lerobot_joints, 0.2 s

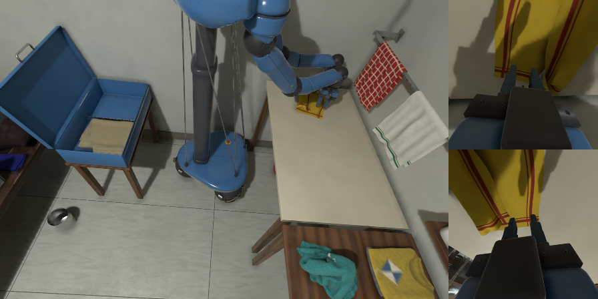R joints -28 37 59 0 -96 -46, 583 49 339, 0 0 -100, 96 -28 0, 30. L joints -2 30 68 0 -98 -102, 615 197 320, 0 0 -100, -97 25 0, 30. Torso joints 666. Base. Camera -56 -966 1215, 6 58 -81, 99 3 10
{"right_j1.pos": -27.7, "right_j2.pos": 37.2, "right_j3.pos": 59.2, "right_j4.pos": -0.1, "right_j5.pos": -96.4, "right_j6.pos": -45.9, "right_grip.pos": 32, "left_j1.pos": -2.0, "left_j2.pos": 30.3, "left_j3.pos": 67.8, "left_j4.pos": -0.1, "left_j5.pos": -98.0, "left_j6.pos": -102.3, "left_grip.pos": 32, "t1.pos": 666.3, "forward.pos": 0.0, "left.pos": 0.0, "turn_left.pos": 0.0}

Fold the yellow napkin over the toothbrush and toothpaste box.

{"right_j1.pos": -27.7, "right_j2.pos": 38.0, "right_j3.pos": 56.8, "right_j4.pos": 0.0, "right_j5.pos": -94.7, "right_j6.pos": -45.7, "right_grip.pos": 45, "left_j1.pos": -2.3, "left_j2.pos": 31.5, "left_j3.pos": 65.3, "left_j4.pos": -0.1, "left_j5.pos": -96.7, "left_j6.pos": -102.8, "left_grip.pos": 44, "t1.pos": 666.3, "forward.pos": 0.1, "left.pos": -0.1, "turn_left.pos": 0.0}
